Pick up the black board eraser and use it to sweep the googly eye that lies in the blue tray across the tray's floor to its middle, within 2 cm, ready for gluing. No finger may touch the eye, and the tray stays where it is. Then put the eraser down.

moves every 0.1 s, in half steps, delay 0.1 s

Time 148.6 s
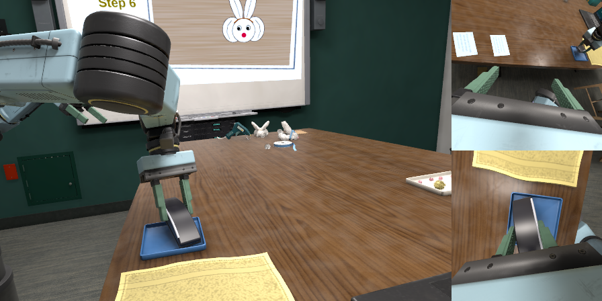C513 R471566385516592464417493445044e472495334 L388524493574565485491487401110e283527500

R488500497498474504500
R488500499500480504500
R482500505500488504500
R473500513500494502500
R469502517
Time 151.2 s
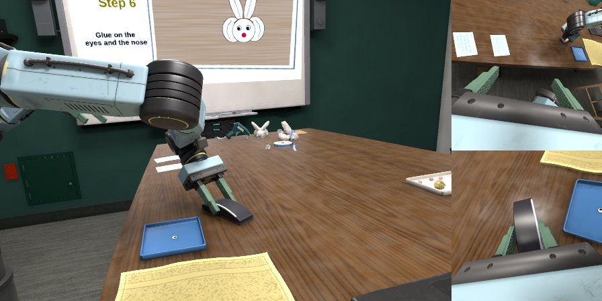C513 R495573406548570447426500433044e478505368 L388524493574565485492487401110e283527500

R500506500500500500500
R500502500
hold
hold
R494480506500500500511
R487460513500500500540
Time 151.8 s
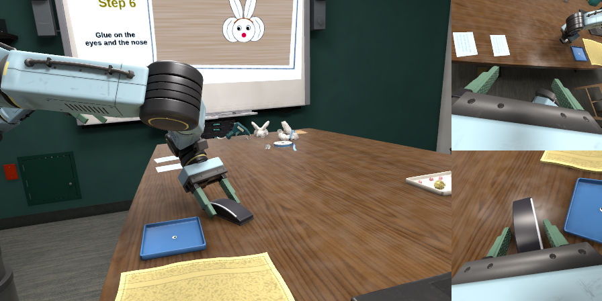C513 R496574406548570447426500432066e478505368 L388524493574565485491487401110e283527500

R479442523500500500540e503474514
R473436531500500500527e503466528
R470436535e503460534
R471440533e500452540
R475450527e501452534
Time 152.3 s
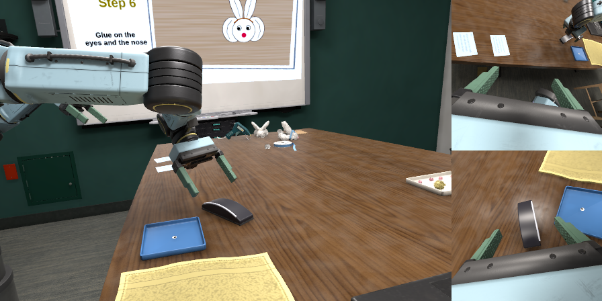C513 R490560413549570448426500432110e479498373 L388525493574565485491487401110e283527500

R481462521e497460528 Le500500502
R489482512e497478518
hold
hold
hold
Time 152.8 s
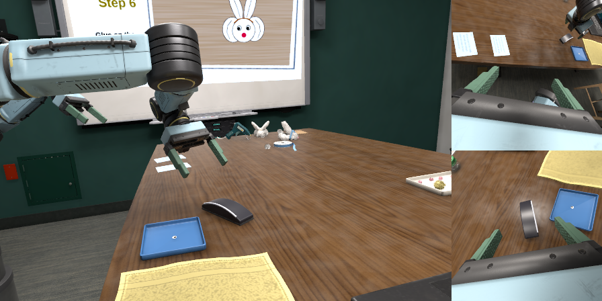C513 R485552417548570447426500432110e479490378 L388524493574565485491487401110e283527500

hold
hold
hold
hold
hold
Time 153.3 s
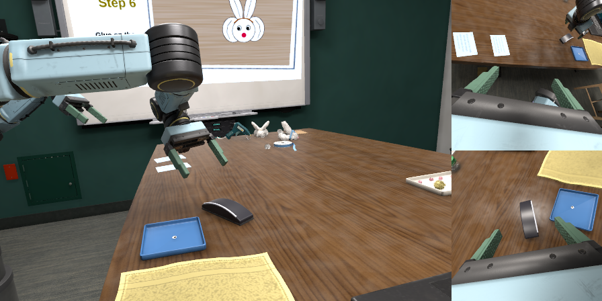C513 R485552417548570447426500432110e479490378 L388524493574565485491487401110e283527500

hold
hold
hold
hold
hold
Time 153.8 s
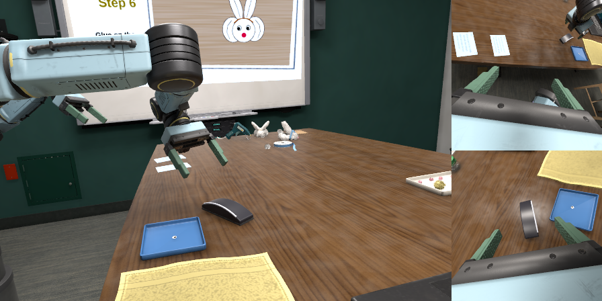C513 R485552417548570447426500432110e479490378 L388524493574565485491487401110e283527500

done
